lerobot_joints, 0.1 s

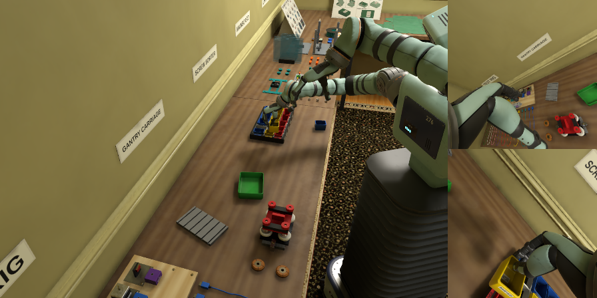R joints -5 61 11 107 64 -79 59, 416 -522 112, 0 1 -100, 91 -42 0, 0, tips 12 33 104, 20 44 106, 5 45 105. L joints 140 43 -91 88 131 -97 103, 468 -10 514, 0 0 -100, -100 0 0, 81, tips 13 10 103, 18 -89 104, 3 -90 105. Torso joints 267. Base. Camera 848 787 985, -13 -80 -59, -98 19 -4
{"right_j1.pos": -4.8, "right_j2.pos": 61.0, "right_j3.pos": 11.4, "right_j4.pos": 106.9, "right_j5.pos": 64.2, "right_j6.pos": -78.6, "right_j7.pos": 58.6, "right_grip.pos": 0, "right_thumb_x.pos": 12.2, "right_thumb_y.pos": 33.3, "right_thumb_z.pos": 103.9, "right_index_x.pos": 20.1, "right_index_y.pos": 43.9, "right_index_z.pos": 105.6, "right_middle_x.pos": 4.7, "right_middle_y.pos": 45.1, "right_middle_z.pos": 104.6, "left_j1.pos": 140.1, "left_j2.pos": 43.4, "left_j3.pos": -90.8, "left_j4.pos": 88.4, "left_j5.pos": 131.0, "left_j6.pos": -97.4, "left_j7.pos": 103.3, "left_grip.pos": 100, "left_thumb_x.pos": 12.7, "left_thumb_y.pos": 10.3, "left_thumb_z.pos": 103.3, "left_index_x.pos": 17.8, "left_index_y.pos": -89.0, "left_index_z.pos": 104.3, "left_middle_x.pos": 3.4, "left_middle_y.pos": -89.5, "left_middle_z.pos": 105.2, "t1.pos": 267.2, "forward.pos": 0.0, "left.pos": 0.0, "turn_left.pos": 0.0}

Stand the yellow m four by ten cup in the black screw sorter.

{"right_j1.pos": -6.7, "right_j2.pos": 61.6, "right_j3.pos": 14.7, "right_j4.pos": 99.0, "right_j5.pos": 65.0, "right_j6.pos": -74.0, "right_j7.pos": 52.4, "right_grip.pos": 0, "right_thumb_x.pos": 13.8, "right_thumb_y.pos": 42.4, "right_thumb_z.pos": 100.9, "right_index_x.pos": 18.6, "right_index_y.pos": 38.4, "right_index_z.pos": 103.6, "right_middle_x.pos": 4.5, "right_middle_y.pos": 41.0, "right_middle_z.pos": 102.4, "left_j1.pos": 140.1, "left_j2.pos": 43.4, "left_j3.pos": -90.8, "left_j4.pos": 88.3, "left_j5.pos": 131.0, "left_j6.pos": -97.5, "left_j7.pos": 103.3, "left_grip.pos": 100, "left_thumb_x.pos": 12.7, "left_thumb_y.pos": 10.3, "left_thumb_z.pos": 103.3, "left_index_x.pos": 17.8, "left_index_y.pos": -89.0, "left_index_z.pos": 104.3, "left_middle_x.pos": 3.4, "left_middle_y.pos": -89.5, "left_middle_z.pos": 105.2, "t1.pos": 266.8, "forward.pos": 0.0, "left.pos": -0.1, "turn_left.pos": 0.0}
